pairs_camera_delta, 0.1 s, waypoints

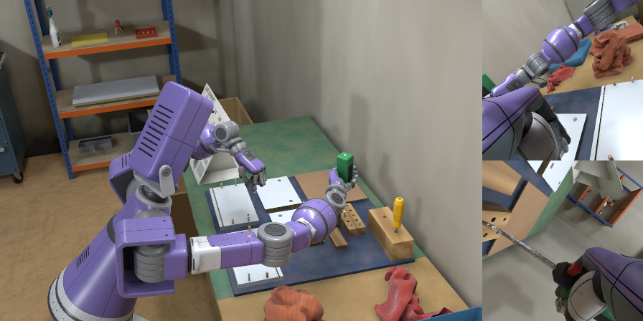R 380 51 1821, 85 -30 44, -53 -39 75, 0, tips 15 45 119, 22 57 121, 4 48 121, -12 54 120. L 43 103 1847, 13 93 33, -74 -13 66, 0, tips 21 -44 80, 17 -48 125, 6 -44 74, -10 -40 66. Base. Camera 1999, -6 -87 -49

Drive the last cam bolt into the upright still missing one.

R: position x=-11 y=+4 z=-15 rotation rx=+6.6 ry=+2.2 rz=-4.7 thumb thumb_x=+4 thumb_y=+35 thumb_z=-23 index index_x=-2 index_y=-15 index_z=-5 middle middle_x=+1 middle_y=-8 middle_z=-4 ring ring_x=+0 ring_y=-2 ring_z=+0 | L: position x=+0 y=+0 z=+0 rotation rx=-0.1 ry=+0.7 rz=+0.5 thumb thumb_x=-1 thumb_y=+0 thumb_z=+0 index index_x=+0 index_y=+0 index_z=+0 middle middle_x=+0 middle_y=+0 middle_z=+0 ring ring_x=+0 ring_y=+0 ring_z=+0 | base forward=+0 left=-1 turn_left=+0.0
